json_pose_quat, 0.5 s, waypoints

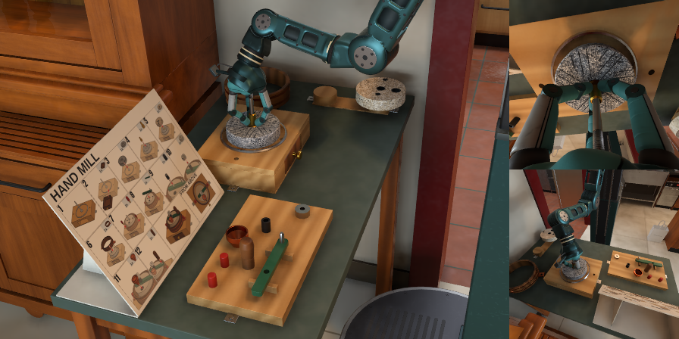R 511 -17 914, -2 -2 -100, -61 -79 3, 14, tips 0 -11 149, 13 8 150, -17 10 151. Base. Camera -81 1331 1785, 33 -75 -57, -93 -36 -6
{"arm": {"position": [0.511, -0.017, 0.914], "rotation": [0.012, 0.947, -0.321, -0.005], "gripper": 0.014, "thumb": [0.000, -0.011, 0.149], "index": [0.013, 0.008, 0.150], "middle": [-0.017, 0.010, 0.151]}, "base": [0.000, 0.000, 0.000]}

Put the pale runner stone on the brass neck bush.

{"arm": {"position": [0.497, -0.029, 0.995], "rotation": [0.005, 0.945, -0.325, 0.011], "gripper": 0.083, "thumb": [0.000, -0.051, 0.152], "index": [0.044, 0.025, 0.152], "middle": [-0.047, 0.027, 0.153]}}
